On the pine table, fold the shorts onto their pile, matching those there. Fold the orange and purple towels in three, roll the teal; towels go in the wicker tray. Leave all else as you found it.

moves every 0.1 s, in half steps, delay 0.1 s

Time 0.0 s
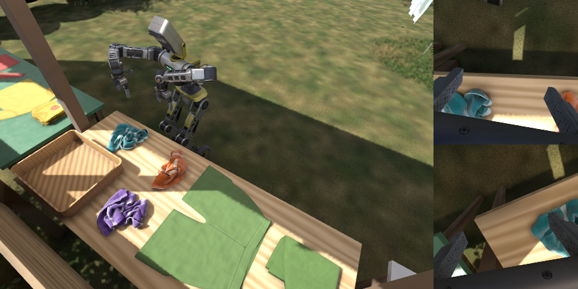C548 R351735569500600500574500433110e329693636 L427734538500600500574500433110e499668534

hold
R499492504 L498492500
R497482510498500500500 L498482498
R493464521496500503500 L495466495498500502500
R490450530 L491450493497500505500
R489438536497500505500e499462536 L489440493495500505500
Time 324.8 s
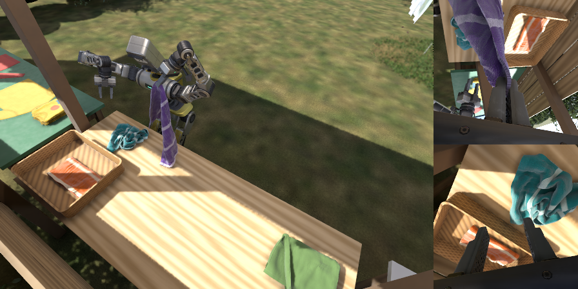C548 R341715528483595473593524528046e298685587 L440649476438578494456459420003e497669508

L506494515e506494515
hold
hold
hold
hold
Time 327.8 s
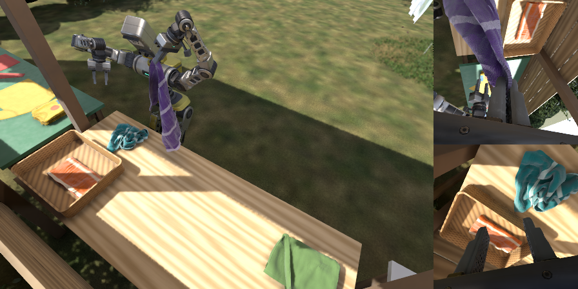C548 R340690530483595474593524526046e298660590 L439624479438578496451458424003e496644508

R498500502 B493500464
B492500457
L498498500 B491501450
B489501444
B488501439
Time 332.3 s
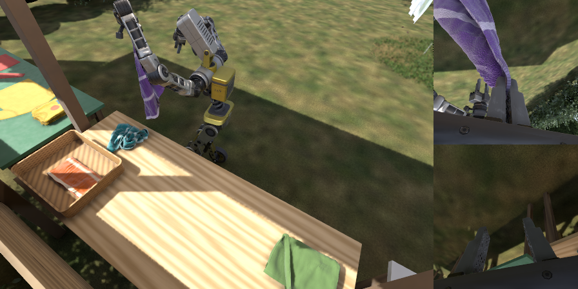C548 R438690644471595513540525412046e491661695 L403624539487578561418457537003e439644487

L496502503 B499500504
B501500511
R500500500 B500500519
B500500526
B500500533
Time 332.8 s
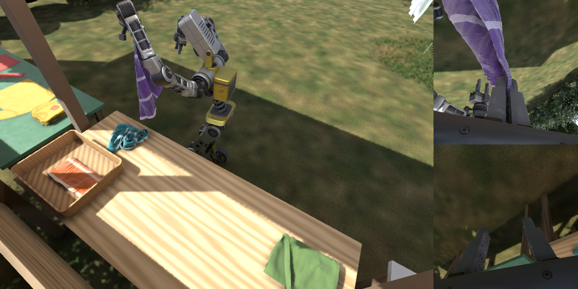C548 R437690642471595512542524413046e489661693 L405624535485578560417457535003e444644484

B500500540
L500500498 B499500547
R500500498 L502500498500498500500 B499500554
B500500560
B500500564
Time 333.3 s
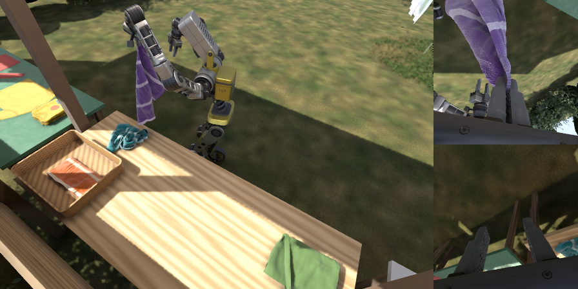C548 R427690627469595507557524422046e466660687 L415624517474578557412457519003e464644473

L500500498 B500500569
B500500574
B500500577
R500500498 B500500580
B500500582
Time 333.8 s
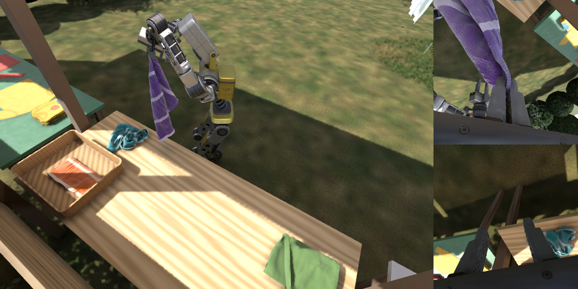C548 R417690606469595499574524438046e443660675 L432624496462578549410457497003e487644465

B500500584
B500500585
B500500585
B500500584
B500500583
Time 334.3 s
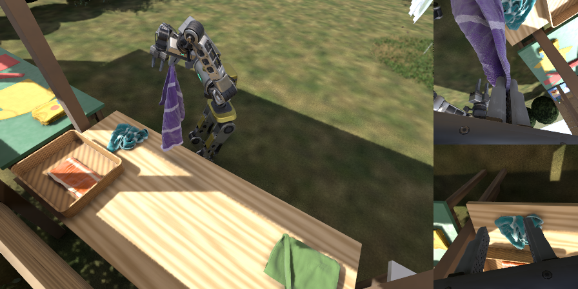C548 R412690573471595489591524467046e411660643 L463624474447578533416457467003e530644465

B500500582
B500500579
B500500575
B500500571
B500500567
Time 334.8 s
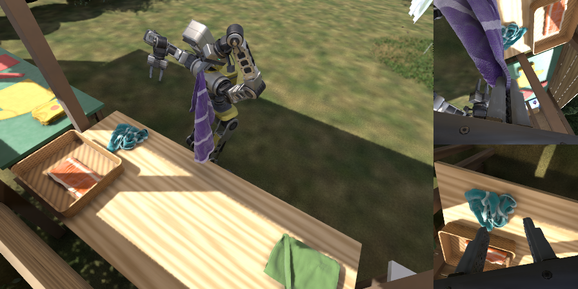C548 R417690545475595481597524495046e396660612 L495624465440578516429457444003e561644476

B500500561
B500500556
R498500502 L498498500 B500500550
B500500543
L498500500 B500500536
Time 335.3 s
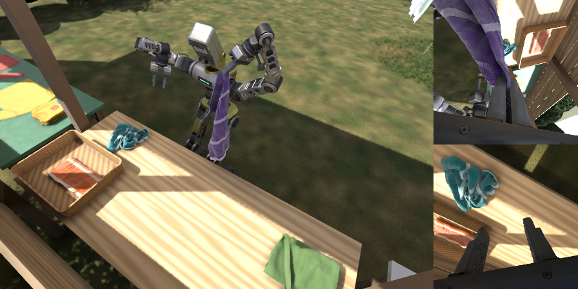C548 R426690526480595476596524515046e391661589 L519624465438578503443457430003e579644488

B500500529
B500500522
B500500514
R498500502 L498500500 B500500507
hold
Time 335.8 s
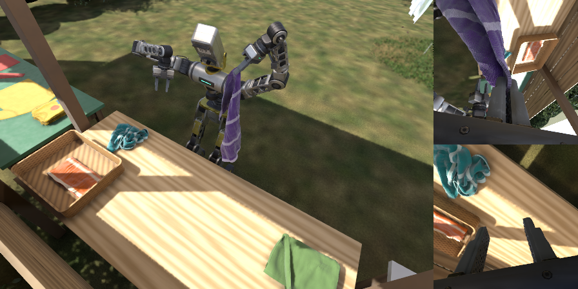C548 R430690519482595474594524523046e390661581 L528624466438578498449457425003e586644493

hold
hold
hold
hold
hold
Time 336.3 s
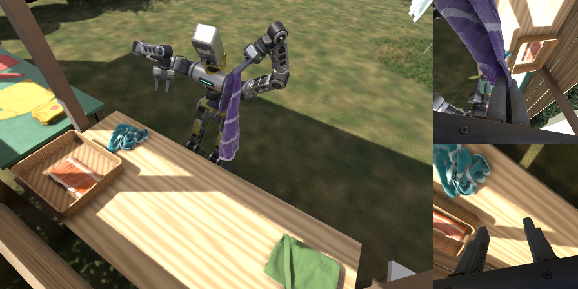C548 R430690519482595474594524523046e390661581 L528624466438578498449457425003e586644493

hold
hold
hold
hold
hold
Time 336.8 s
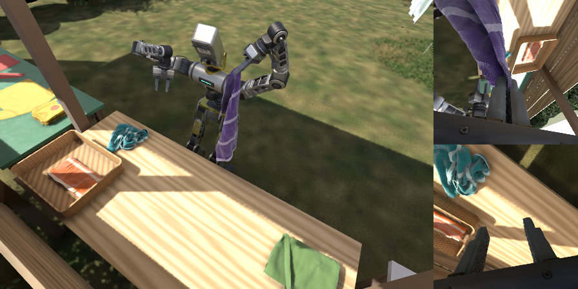C548 R430690519482595474594524523046e390661581 L528624466438578498449457425003e586644493

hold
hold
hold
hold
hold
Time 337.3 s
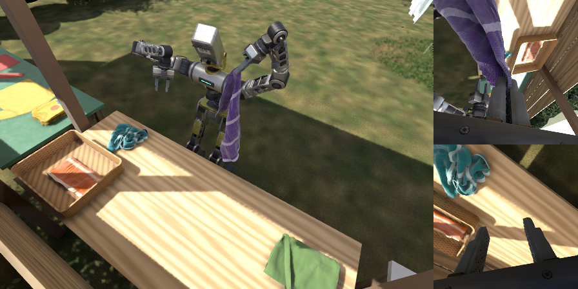C548 R430690519482595474594524523046e390661581 L528624466438578498449457425003e586644493

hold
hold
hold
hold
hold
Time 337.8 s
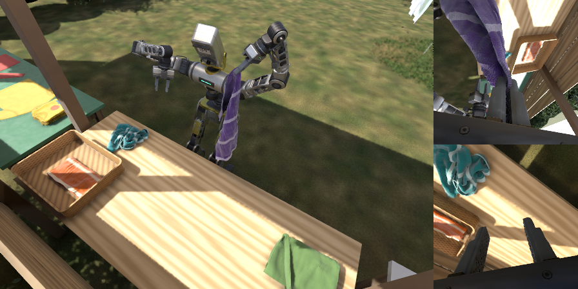C548 R430690519482595474594524523046e390661581 L528624466438578498449457425003e586644493

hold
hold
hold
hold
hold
